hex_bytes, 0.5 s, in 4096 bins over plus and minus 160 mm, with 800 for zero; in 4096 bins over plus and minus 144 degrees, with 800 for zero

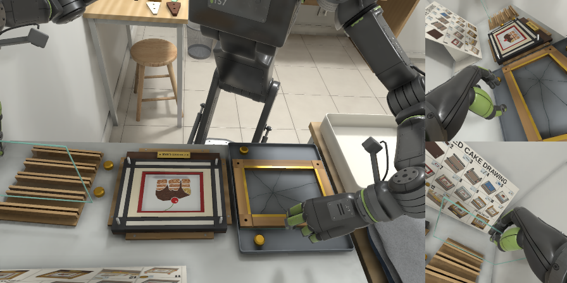R -346 416 326, 1 99 -14, -5 -14 -99, 0, tips 15 42 123, 24 52 126, 6 53 125, -10 41 57, -21 41 52. L 251 559 285, -2 98 20, 99 -1 14, 46, tips 15 -16 125, 24 -77 126, 6 -77 125, -10 -40 66, -21 -39 59. Base. Camera 1452, 7 75 66, 100 -9 0

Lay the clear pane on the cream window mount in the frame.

B1B6DB74B72280E7BCFFF8008008008008008008008008007F881F7F28008008008058027FE800800800865800800800800800800800800800800800800800800800800800800
